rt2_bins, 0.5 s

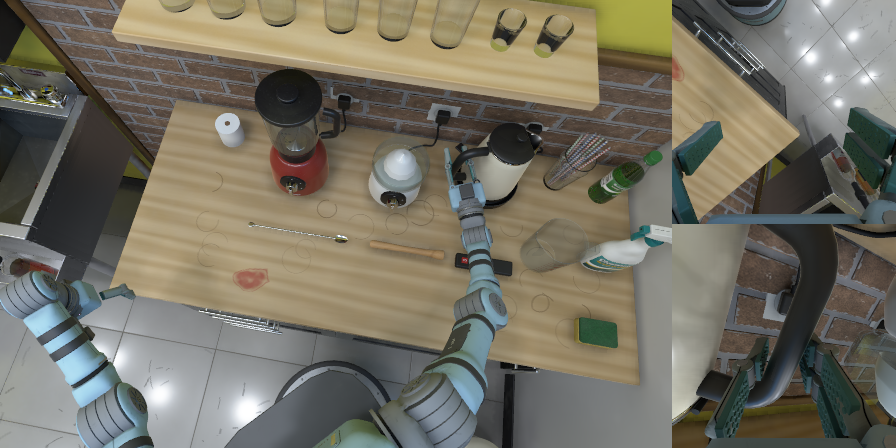R 427 -698 1053, 89 -46 4, 45 85 -28, 33. L 553 210 1122, 0 0 -100, 0 100 0, 120. Camera 177 -128 2026, 27 -19 -94, -57 -82 0

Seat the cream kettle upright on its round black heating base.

0 128 128 128 128 128 128 148 128 128 128 128 128 128 0
